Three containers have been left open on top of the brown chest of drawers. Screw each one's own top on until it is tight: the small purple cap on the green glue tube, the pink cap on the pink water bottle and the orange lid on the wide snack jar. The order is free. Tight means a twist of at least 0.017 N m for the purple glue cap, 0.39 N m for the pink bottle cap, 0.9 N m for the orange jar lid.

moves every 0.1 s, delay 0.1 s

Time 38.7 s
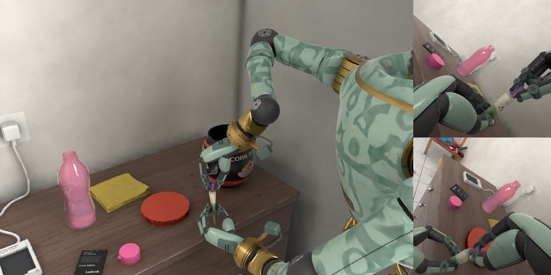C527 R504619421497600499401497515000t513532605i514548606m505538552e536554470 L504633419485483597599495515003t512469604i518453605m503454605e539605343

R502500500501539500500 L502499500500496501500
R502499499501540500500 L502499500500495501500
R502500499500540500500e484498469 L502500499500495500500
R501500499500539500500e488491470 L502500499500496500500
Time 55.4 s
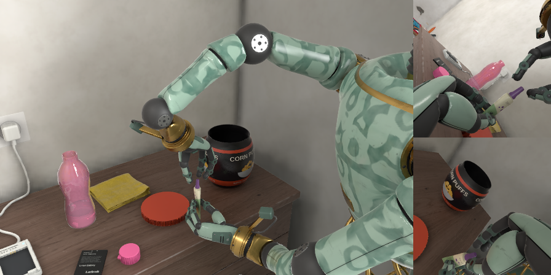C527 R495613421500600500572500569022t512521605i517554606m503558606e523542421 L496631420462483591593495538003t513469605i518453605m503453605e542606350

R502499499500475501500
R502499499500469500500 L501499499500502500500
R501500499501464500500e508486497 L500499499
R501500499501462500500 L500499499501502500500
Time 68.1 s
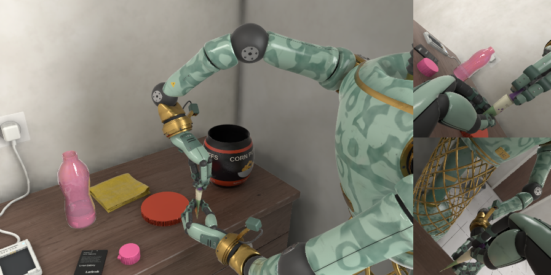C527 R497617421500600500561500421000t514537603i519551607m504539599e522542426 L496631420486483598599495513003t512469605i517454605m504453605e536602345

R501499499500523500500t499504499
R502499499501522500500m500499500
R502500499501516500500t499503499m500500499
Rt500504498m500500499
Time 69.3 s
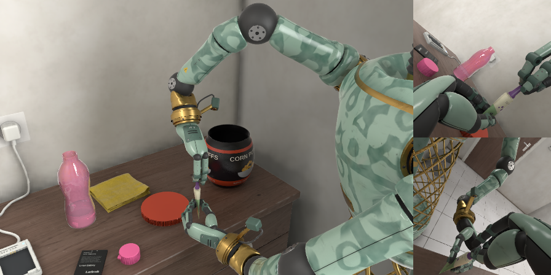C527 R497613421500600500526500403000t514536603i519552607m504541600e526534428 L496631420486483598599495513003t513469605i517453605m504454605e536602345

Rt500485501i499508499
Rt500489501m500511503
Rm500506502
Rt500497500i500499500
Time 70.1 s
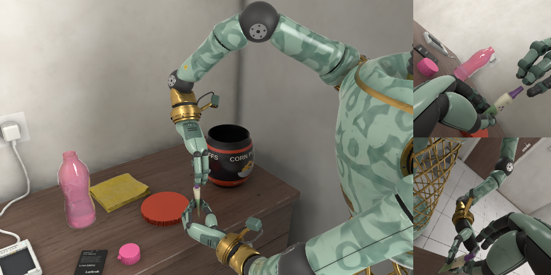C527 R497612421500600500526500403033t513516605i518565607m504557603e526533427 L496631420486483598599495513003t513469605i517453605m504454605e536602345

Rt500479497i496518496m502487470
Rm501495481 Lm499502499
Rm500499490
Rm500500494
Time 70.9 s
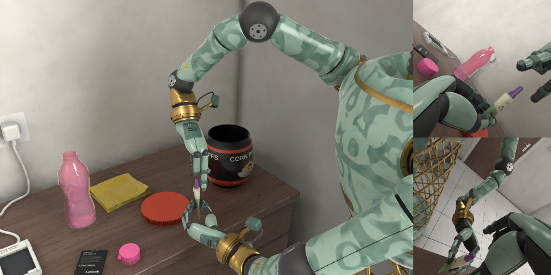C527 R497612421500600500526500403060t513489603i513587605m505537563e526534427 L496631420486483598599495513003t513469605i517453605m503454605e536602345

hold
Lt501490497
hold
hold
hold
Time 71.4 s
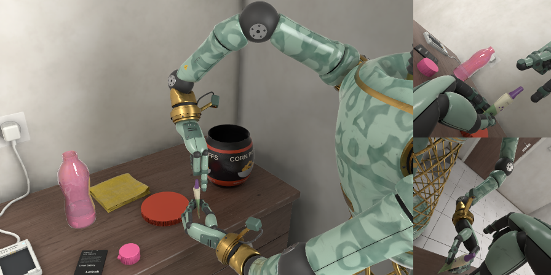C527 R497612421500600500526500403061t513489603i513588604m505536563e526534427 L496631420486483598599495513003t512469605i517453605m503454605e536602345

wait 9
Lt500491497
hold
hold
hold
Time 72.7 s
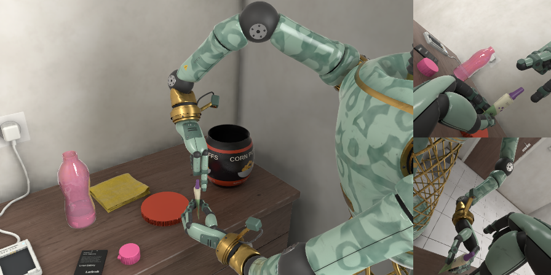C527 R497612421500600500526500403061t513489603i513588604m505536563e526534427 L496631420486483598599495513003t512469605i517453605m503453605e536602345

hold
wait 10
R501500499500501500500t500512501i500492501 L502499498499500500500
R501500499500503500500t500517501i500488501 L502499498498500499500
R500499499500505500500t500515501i500488501
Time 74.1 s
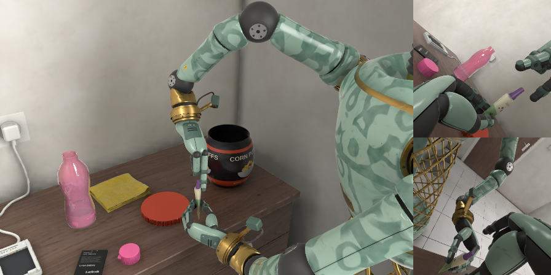C527 R496612421501600500524500403052t513495604i513583606m505536563e526534427 L496631420486484598599495513003t512469605i517453605m503453605e536602345

R499499499500506501500t500513500i500493499 L501499498499500499500
R499500499500505501500t500513500i500493499
R500500498500505500500t500512500i500491499
R500500498500504500500t500504500i500489500
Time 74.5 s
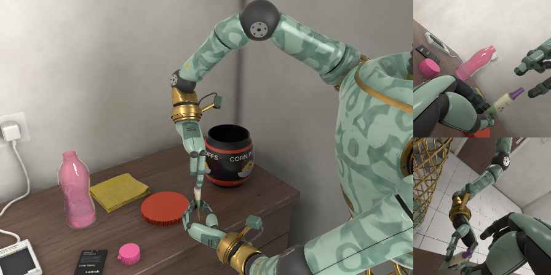C527 R496612421500600500516500401029t513512605i513571605m505536563e527533428 L496631419486485598599494513003t512469605i517453605m503453605e535601343

R500500499500502500500t500502500i500495500
R501499499500501500500t500502500i500495500
Rt500499500i500499500
Rt500504499i500494499m500500499
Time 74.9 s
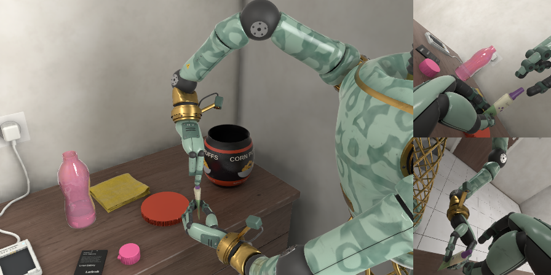C527 R495612420500600500513500401021t513516605i513563605m505536563e527533428 L496631419486485598599494513003t512469605i517453605m503453605e535601343

Rt500502500i500498500
Rt500506499i500495499
Rt500499500i500501500
Rt500499500m500500501
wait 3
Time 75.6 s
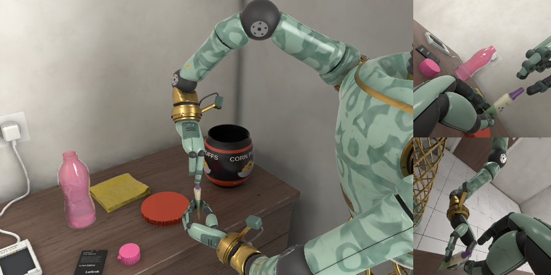C527 R495612420500600500513500401018t513518604i513561605m505536563e527532428 L496631419486485598599494513003t512469605i517453605m503453605e535601343

hold
R502505499t500504500i500497500
R502511499
R502513499t500504500i500497500
R502511499t500503500i500497500
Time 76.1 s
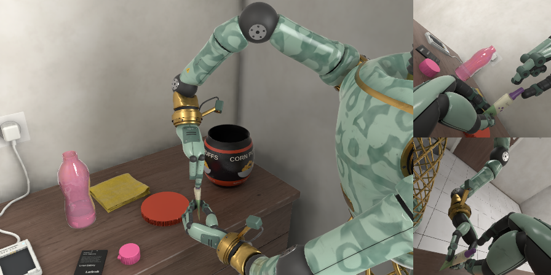C527 R495615420500600500513500401014t513521604i513559605m505536563e526534428 L496631419486485598599494513003t512469605i517453605m503453605e535601343

R502506499i500497500
R502502499t500499500i500501500
Rt500504499i500496499m500500499
Rt500501500i500498500m500501500
Rt500504499i500496499m500500499
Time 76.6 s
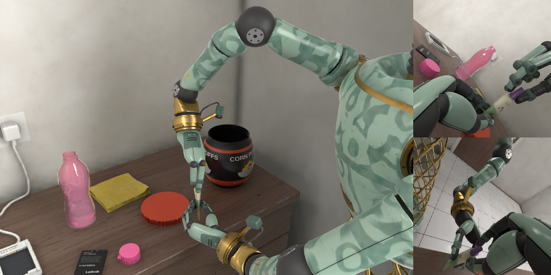C527 R496618420500600500513500401011t513523604i513557605m505536563e525536428 L496631419486485598599494513003t512469605i517453605m503453605e535601343

Rt501509498i501492498m500500498
Rt500501501i500499501m500500501 Lt502491497i500507498
Rt499501501i499500501m500500501
Rt499499502i499500502
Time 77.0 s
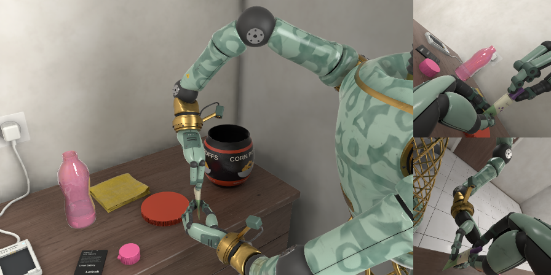C527 R496617420500600500513500401002t513529603i514550604m505536561e525536428 L496631419486485598599494513003t512469605i517453605m503453605e535601343

Rt500503500i500497500
Rt500504500i500495500
Rt500505500i501494500
Rt500504500
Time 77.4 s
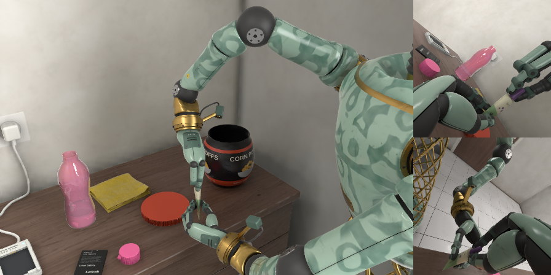C527 R496617420500600500513500401001t513530604i513550605m505536562e525536428 L496631419486485598599494513003t512469605i517454606m503453605e535601343

Rt500502499i500497499
Rt501506497i501494497m500500498
Rt501511496i502490496m500500497
hold
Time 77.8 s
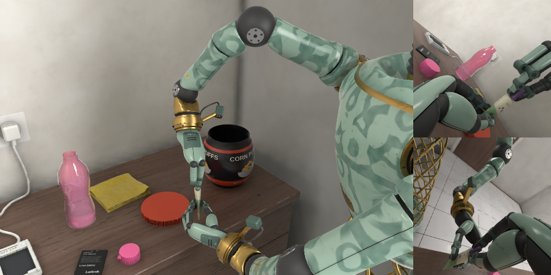C527 R496617420500600500513500401000t513530605i513548606m505537562e525536428 L496631419486485598599494513003t512469605i517454606m503453605e535601343

Rm500500497
Ri501490496m500500497
hold
Rm500500497
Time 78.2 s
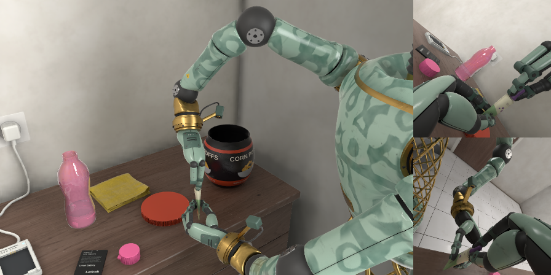C527 R496617420500600500513500401000t513532604i514548605m505537558e525536428 L496631419486485598599494513003t512469605i517454605m503453605e535601343

hold
hold
Rm500500498
hold
hold
Rm500501498
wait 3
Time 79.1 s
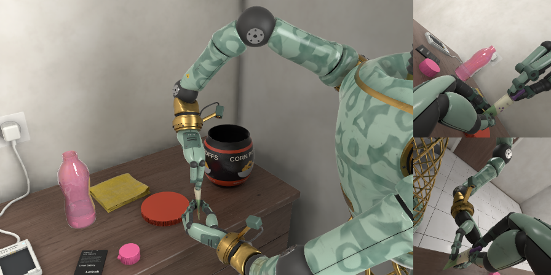C527 R496617420500600500513500401000t513531604i513547605m505538553e525536428 L496631419486485598599494513003t512469605i517454606m503453605e535601343

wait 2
Rt501505498i501495498m500500501
Rt500496500i500504500m500500502
Rt499495500i501505500
Rt496497500i504503500m500500502
Rt493500500i507500500m500500502
Rt492504500i508496500
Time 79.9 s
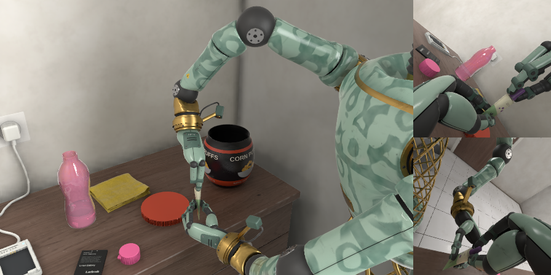C527 R496617420500600500513500401005t512527604i515551605m505538555e525536428 L496631419486485598599494513003t512469605i517454606m503453605e535601343

Rt494505500i505495500m500500502
Rt500507500i500493499
Rt506510499i496490498
Rt510512497i495488496
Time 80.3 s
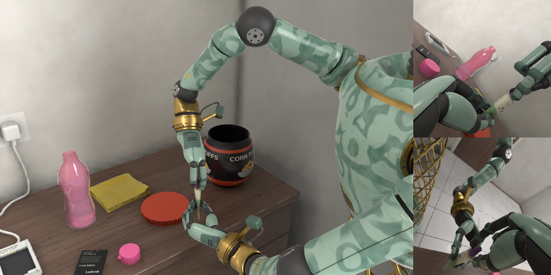C527 R496617420500600500513500401000t504532604i522546605m505538557e525536428 L496631419486485598599494513003t512469605i517454606m503453605e535601343

Rt510507499i496493498
Rm500500501
Rt509507498i498493497
Rt509508497
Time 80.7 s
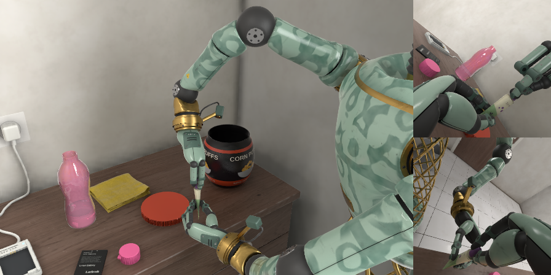C527 R496617420500600500513500401000t507533605i518545606m505538557e525536428 L496631419486485598599494513003t512469605i517453606m503453605e535601343

Rt509509496i499492496
Rt509510496
Ri498491496
hold
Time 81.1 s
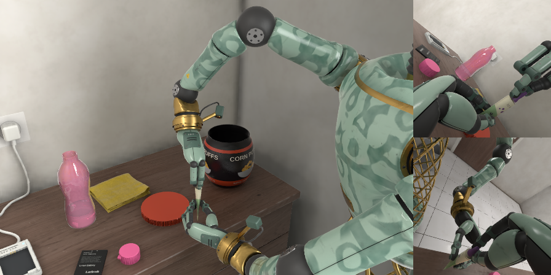C527 R496617420500600500513500401000t510534604i517545605m505538558e525536428 L496631419486485598599494513003t512469605i517454606m503453605e535601343

L501499499
Rt499495501i500505501
Rt499492501i501508501
Rt499492501
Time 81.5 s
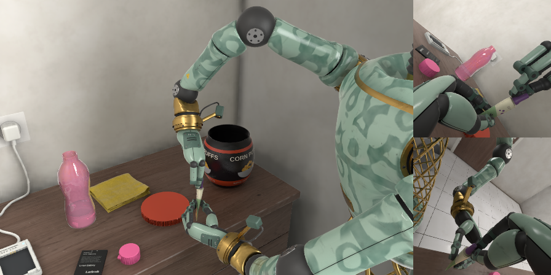C527 R496617420500600500513500401000t512535604i514544604m505538558e525536428 L496631419486485598599494513003t511469605i517454605m503453605e535601343

Rt497495500i503505500
Rt495499500i505501500
Rt493502500i507498500
Rt494504500i506496500
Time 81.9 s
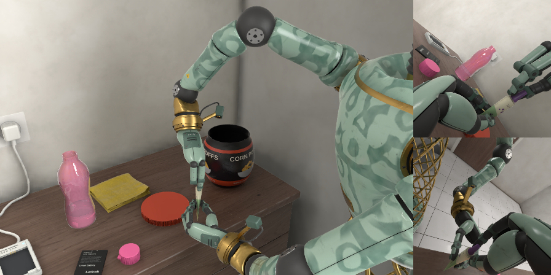C527 R496617420500600500513500401004t509528604i517551605m505538558e525536428 L496631419486485598599494513003t512469605i517454605m503453605e535601343

Rt499506500i502494500
Rt505509499i497491498
Rt509511498i494488497
Rt510507499i495492497
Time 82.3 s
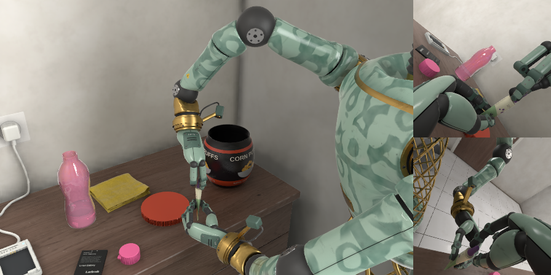C527 R496617420500600500513500401000t506534604i521545605m505538558e525536428 L496631419486485598599494513003t512469605i517454605m503453605e535601343

Ri498495498
Ri500497499
hold
Rt505503499i499497499
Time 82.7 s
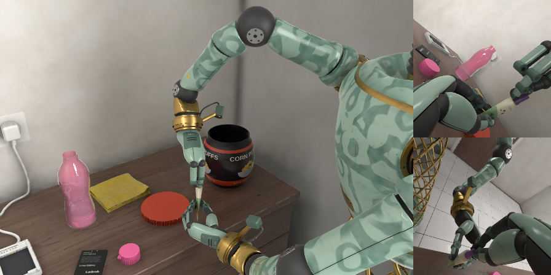C527 R496617420500600500513500401000t511538604i518541604m505538558e525536428 L496631419486485598599494513003t512469605i517454605m503453605e535601343

Ri499496498
hold
Ri499496498
Rt506504498
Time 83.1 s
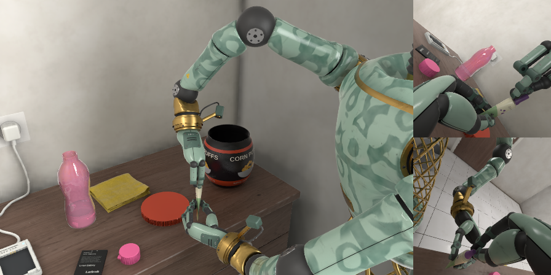C527 R496617420500600500513500401000t511538604i517542604m505538558e525536428 L496631419486485598599494513003t512469605i517454605m503453605e535601343

Rt497496500i500504501
Rt496494501i503506501
Rt495492501i504507501
hold
Rt497498500i503502500
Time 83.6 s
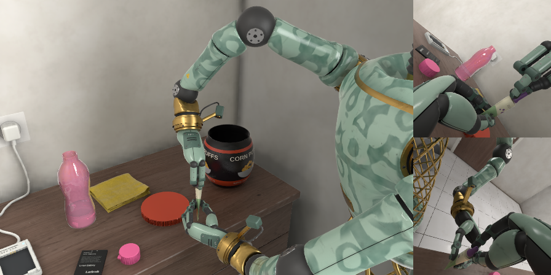C527 R496617420500600500513500401000t507533604i519547605m505538558e525536428 L496631419486485598599494513003t512469605i517454605m503453605e535601343

Rt497501500i502499500 Lt503491497i500507497m500502500
Ri502498500
Rt500503500i500497500
Rt504506499i497494498
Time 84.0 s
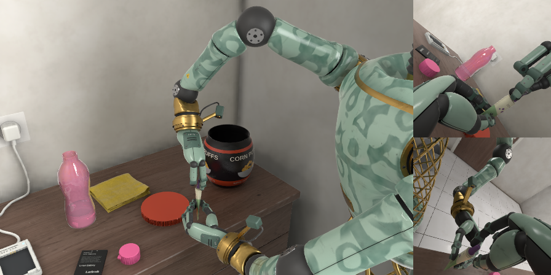C527 R496617420500600500513500401000t503531605i522548605m505538558e525536428 L496631419486485598599494513003t512469605i518454605m503453606e535601343

Rt509510498i495490497
Rt510511497i495489496
Rt509505499i497494498
hold
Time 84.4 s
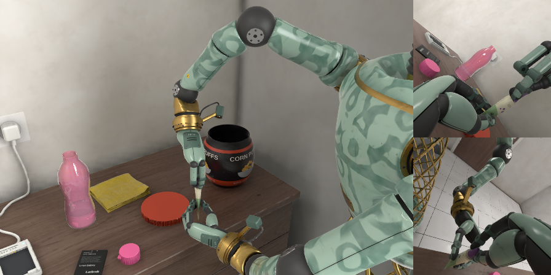C527 R496617420500600500513500401000t508537604i519543604m505538558e525536428 L496631419486485598599494513003t513469605i518454605m503453606e535601343

Rt507504499i499496498
hold
hold
hold
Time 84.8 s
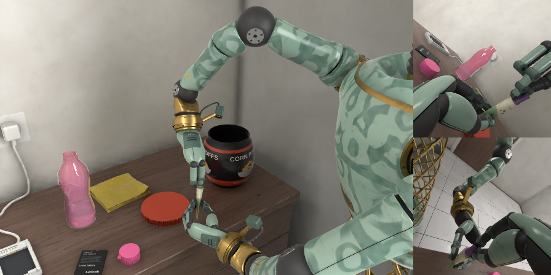C527 R496617420500600500513500401000t513537604i517543604m505538558e525536428 L496631419486485598599494513003t512470605i518455605m503453606e535601343

Ri500496498
hold
Ri499495498
Rt500505498i499495498
Rt496498500i501501500
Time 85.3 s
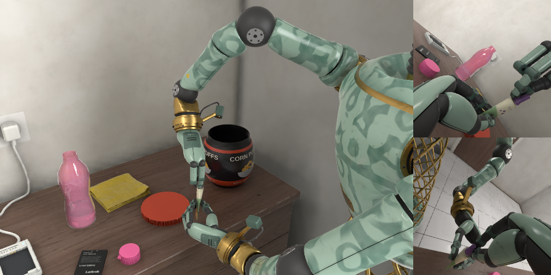C527 R496617420500600500513500401000t512537604i517544604m505538558e525536428 L496631419486485598599494513003t512470605i518455605m503453606e535601343

Rt493493500i504505501
Ri503506501
Rt499493501i501506501 Li499506498m501503499
Rt504495500i497504500
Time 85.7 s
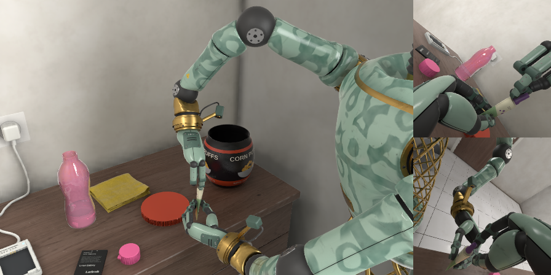C527 R496617420500600500513500401000t506531604i520549605m505538558e525536428 L496631419486485598599494513003t512470605i518455605m503453606e535601343

Rt506496500i494503500
Rt499500500i501500500
Rt501500500i499500500m500499502
Rt503499500i497500500m500499504
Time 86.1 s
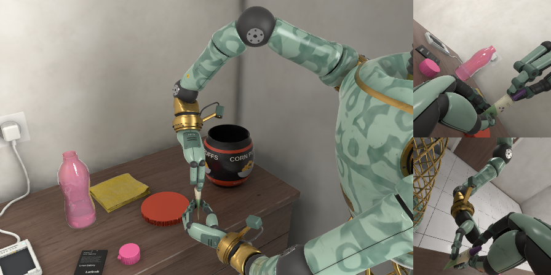C527 R496617420500600500513500401005t509527604i517551605m505538558e525536428 L496631419486485598599494513003t513469605i517454605m504453606e535601343

Rt504499500
Rt502492500i497507500
Rt501485500i499514500
hold
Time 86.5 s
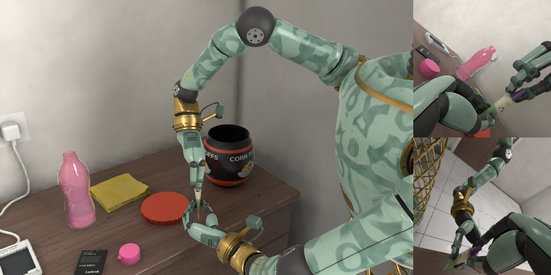C527 R496617420500600500513500401010t512524604i513555605m505537562e525536428 L496631419486485598599494513003t513469605i517454605m504453606e535601343

hold
hold
Rt500499500
hold
hold
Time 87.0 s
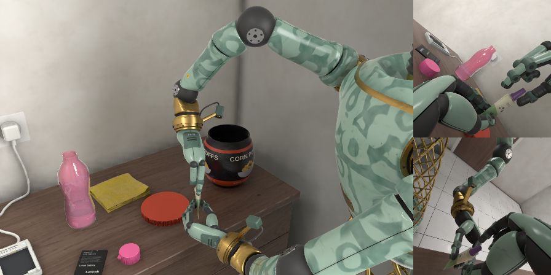C527 R496617420500600500513500401026t513512604i513566605m505537562e525536428 L496631419486485598599494513003t513469605i517454605m504453606e535601343

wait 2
R502504499500499503500t500506500i500495500
R502509500499499506500
R502509500499499506500i500495500
R503507500499499504500t500504500i500495500
